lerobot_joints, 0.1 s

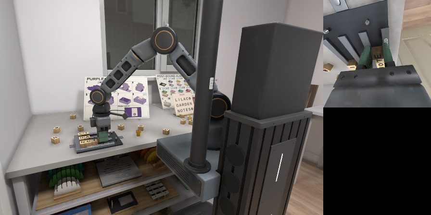R joints -58 35 102 1 43 147, 305 399 781, 0 2 -100, -100 0 0, 28. Torso joints 388. Base. Camera -454 525 1119, 85 -47 -26, -48 -88 3
{"j1.pos": -58.2, "j2.pos": 34.9, "j3.pos": 101.6, "j4.pos": 0.8, "j5.pos": 42.8, "j6.pos": 147.5, "grip.pos": 30, "t1.pos": 388.4, "forward.pos": 0.0, "left.pos": 0.0, "turn_left.pos": 0.0}

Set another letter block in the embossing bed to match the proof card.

{"j1.pos": -58.3, "j2.pos": 35.6, "j3.pos": 101.6, "j4.pos": 0.8, "j5.pos": 42.2, "j6.pos": 147.5, "grip.pos": 25, "t1.pos": 388.2, "forward.pos": 0.0, "left.pos": 0.0, "turn_left.pos": 0.0}
